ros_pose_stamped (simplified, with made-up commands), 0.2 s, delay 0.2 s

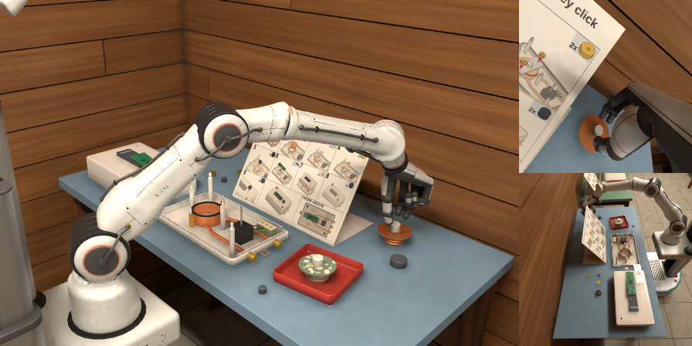R 807 -265 83, 0 0 -100, 100 -1 0, 42, tips 22 35 176, 34 98 178, 9 99 178, -14 57 94, -30 56 84. Base. Camera -384 -929 787, 64 65 -41, 72 -70 2
pose: {position: {x: 0.8071, y: -0.2654, z: 0.0835}, orientation: {x: -0.710, y: -0.704, z: 0.001, w: 0.002}}
gripper: {position: 0.0424}
thumb: {thumb_x: 0.0216, thumb_y: 0.0346, thumb_z: 0.1764}
index: {index_x: 0.0336, index_y: 0.0980, index_z: 0.1782}
middle: {middle_x: 0.0089, middle_y: 0.0986, middle_z: 0.1780}
ring: {ring_x: -0.0139, ring_y: 0.0570, ring_z: 0.0939}
little: {little_x: -0.0300, little_y: 0.0557, little_z: 0.0843}
base: {forward: 0.0000, left: 0.0000, turn_left: 0.000}

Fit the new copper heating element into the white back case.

pose: {position: {x: 0.8074, y: -0.2654, z: 0.0792}, orientation: {x: -0.710, y: -0.704, z: -0.005, w: 0.002}}
thumb: {thumb_x: 0.0217, thumb_y: 0.0347, thumb_z: 0.1764}
index: {index_x: 0.0333, index_y: 0.0989, index_z: 0.1778}
middle: {middle_x: 0.0089, middle_y: 0.0994, middle_z: 0.1776}
ring: {ring_x: -0.0143, ring_y: 0.0567, ring_z: 0.0937}
little: {little_x: -0.0303, little_y: 0.0561, little_z: 0.0835}
